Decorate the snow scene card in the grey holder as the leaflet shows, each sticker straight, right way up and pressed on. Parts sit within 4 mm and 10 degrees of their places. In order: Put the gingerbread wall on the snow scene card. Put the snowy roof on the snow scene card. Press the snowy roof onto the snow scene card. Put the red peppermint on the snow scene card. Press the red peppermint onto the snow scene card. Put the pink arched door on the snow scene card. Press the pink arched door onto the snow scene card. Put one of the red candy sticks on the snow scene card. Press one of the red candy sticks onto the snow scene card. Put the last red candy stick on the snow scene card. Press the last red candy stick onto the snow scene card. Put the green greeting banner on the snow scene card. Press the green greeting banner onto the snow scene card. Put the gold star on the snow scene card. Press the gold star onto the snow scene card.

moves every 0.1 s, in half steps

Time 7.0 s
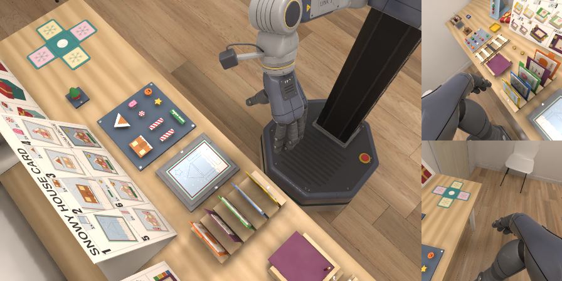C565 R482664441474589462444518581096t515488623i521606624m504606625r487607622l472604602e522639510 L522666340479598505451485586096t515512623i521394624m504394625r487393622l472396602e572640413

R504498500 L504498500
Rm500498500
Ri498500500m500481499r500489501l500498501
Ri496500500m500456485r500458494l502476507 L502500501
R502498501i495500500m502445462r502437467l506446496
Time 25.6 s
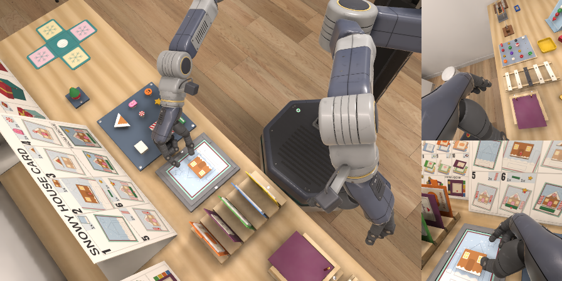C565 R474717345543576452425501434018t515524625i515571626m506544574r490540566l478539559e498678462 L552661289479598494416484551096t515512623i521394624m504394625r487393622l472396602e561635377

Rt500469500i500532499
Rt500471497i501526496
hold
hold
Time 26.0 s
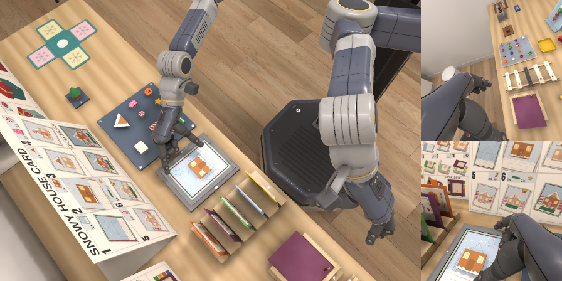C565 R474717345543576452425501434068t515491624i515604624m506544574r490540566l478539559e498678462 L552661289479598494416484551096t515512623i521394624m504394625r487393622l472396602e561635377

hold
hold
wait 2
R491488507508500507500t500507501i499486502e486478498
R479480515514500514500t500511501i499482497e478462502
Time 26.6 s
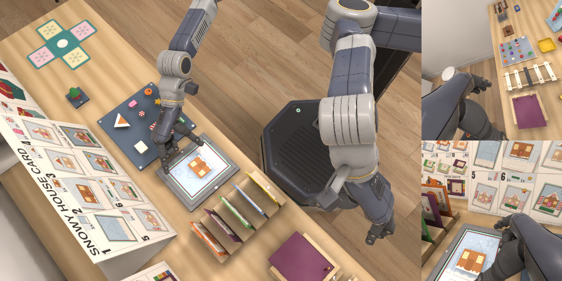C565 R473716346542578454425501434068t515490623i515602624m506544574r490540566l478539559e497676462 L552661290479598495416484551096t515512623i521394624m504394625r487393622l472396602e561635377

R466476525516500515500t500514501i500484496e480460503
R457480532516500513500t500511497i501487485e483462504
R449484535516500515500t500511491i501489486e486466503
R449490535516498515500t501513483i501490489e487470501
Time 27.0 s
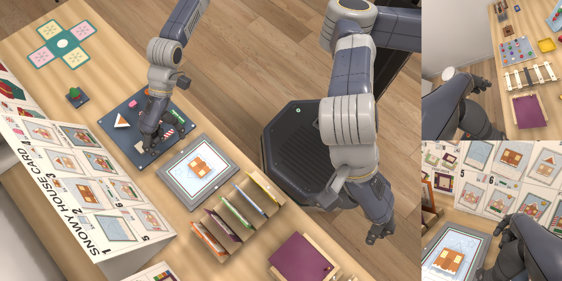C565 R463712352533587463425500434040t515506621i516579612m506544574r490540566l478539559e493668463 L552661290479598494416484551096t515512623i521394624m504394625r487393622l472396602e561635377

R452492534516498515500i501497496e489472500
R452496534516500515500t501509490i501497499e490474498
R452498534517500516500t499500501i501496499
R452500534517500516500t500501499i500498500
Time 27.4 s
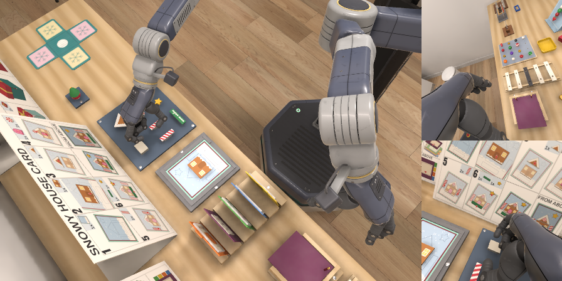C565 R451712360523594475426500433026t516518607i517574607m506544574r490540566l478539559e491662464 L552661290479598494416484551096t515512623i521394624m504394625r487393622l472396602e561635377

R452502534516500515500t500502499
R452506534516500515500t501506497i500498500m500500499r500500499l501500499
R452510534516500515500t501503499i500501500m500500501r500500501l501500501e493484491
R452512534516500515500t500501500m500500501e493484491
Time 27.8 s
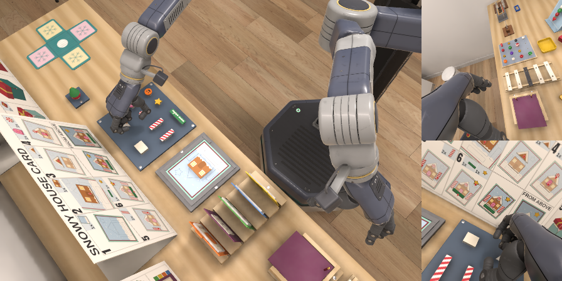C565 R441714367513598485426500433022t516520606i517572607m506544574r490540565l479539559e490659463 L552661290479598494416484551096t515512623i521394624m504394625r487393622l472396602e561635377

R455514531516500515500m500500501r500500501l500500501e494488489
R460518529516500515500
R469518522514500512500
R478518517511500509500
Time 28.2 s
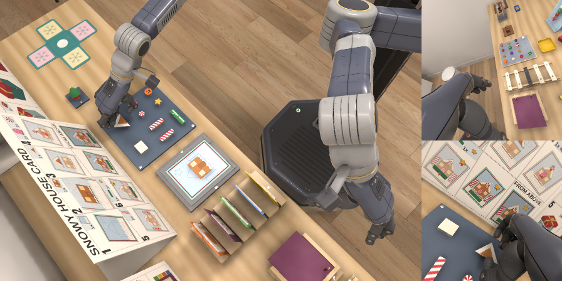C565 R431718375503600497426500433023t516521607i517574607m506544575r490540567l479539560e489657461 L552661290479598494416484551096t515512623i521394624m504394625r487393622l472396602e561635377

R490510509
R498502504501500503500
hold
hold
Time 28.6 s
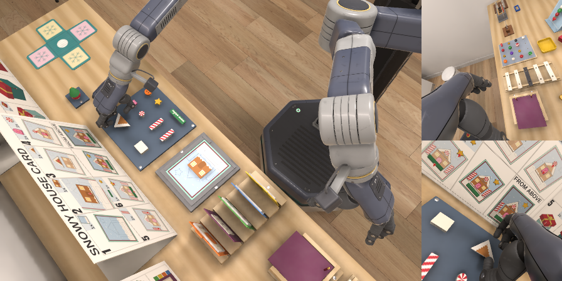C565 R428720376500600500426500433023t516520607i517574607m506544575r490540567l479539560e489658460 L552661289479598494416484551096t515512623i521394624m504394625r487393622l472396602e561635377

R519488490
R534480481
R537482478
R534490481
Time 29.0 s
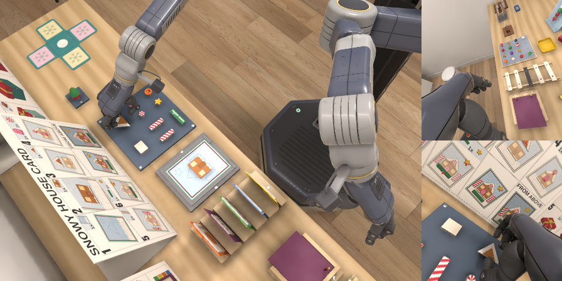C565 R433717373500600500426500433023t516520607i517574607m506544575r490540567l479539560e488656461 L552661289479598494416484551096t515512623i521394624m504394625r487393622l472396602e561635377

R522494487e498492495
hold
hold
hold
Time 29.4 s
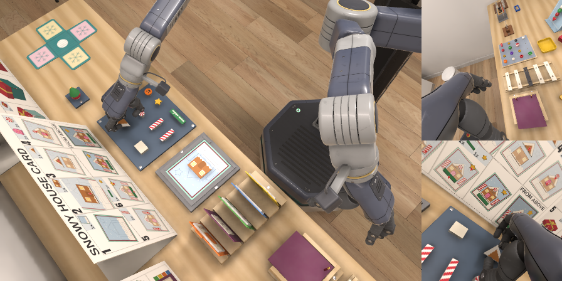C565 R435717372500600500426500433023t516520607i517574607m506544575r490540567l479539560e488655461 L552661289479598494416484551096t515512623i521394624m504394625r487393622l472396602e561635377

hold
Rt501498503i499503506
Rt502490513i498513515
Rt500480517i498525516
Rt499474513i500526509
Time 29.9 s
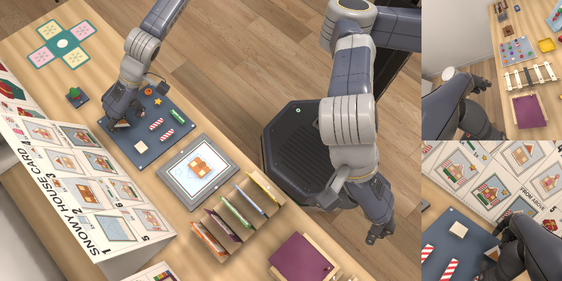C565 R435717372500600500426500433040t518511619i514589623m506544575r490540567l479539560e488655461 L552661289479598494416484551096t515512623i521394624m504394625r487393622l472396602e561635377

Rt500478504
Rt499488499
Rt498494498i500502499
hold
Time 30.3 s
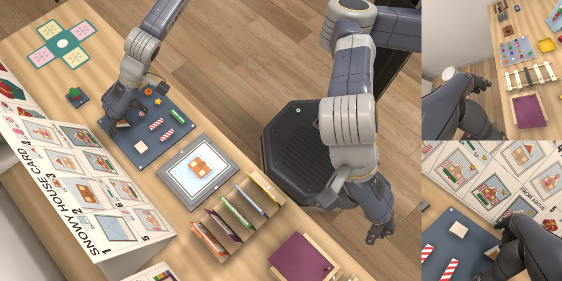C565 R435717372500600500426500433069t517490624i515605624m506544575r490540567l479539560e488655461 L552661289479598494416484551096t515512623i521394624m504394625r487393622l472396602e561635377

Ri500501500
hold
R504496500498500499500t500508502i500492502
R520486493490500492500t500518502i500482502
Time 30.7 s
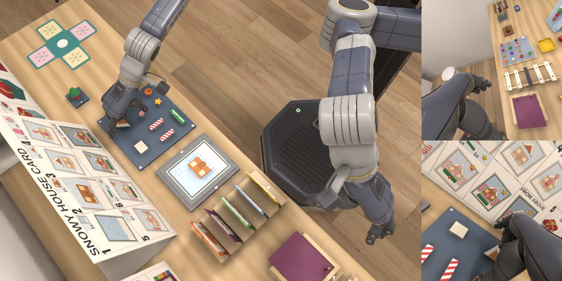C565 R436717372500600500426500433070t515489623i515604624m506544575r490540567l479539560e488655461 L552661289479598494416484551096t515512623i521394624m504394625r487393622l472396602e561635377

R540476482481500484500
R562474469476500479500t500512500i500488500
R582476458477500478500t500510500i500489500e507518509
R590484453477500478500t500512500i500489500e508520507
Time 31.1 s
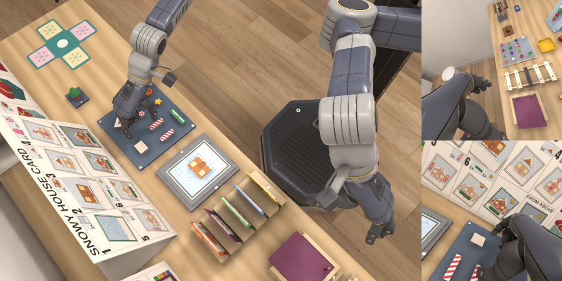C565 R448712365514598484426500433042t515507625i515585626m506544575r490540567l479539560e490659464 L552661290479598494416484551096t515512623i521394624m504394625r487393622l472396602e561635377

R591492451475500477500t500512500i500489500e509530504
R591500451475500477500t500510500i500495500e514542502
R590506453475500477500t500507500i500495500e518548499
R586514457476500479500t500502500i500496500e520550497
